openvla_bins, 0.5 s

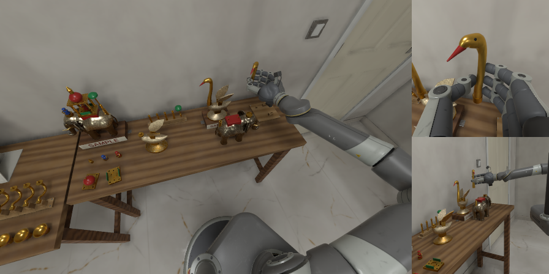R 235 -282 772, -42 -67 62, 91 -35 24, 11, tips 0 -19 175, 30 15 177, 0 15 178, -30 15 178. Base. Head 43 56. Camera 1562, 0 -56 -83

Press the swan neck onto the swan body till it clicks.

50 144 72 128 149 160 0 128 128 128 128 128 128 128 128 128 128 128 128 128 128 128 128 128
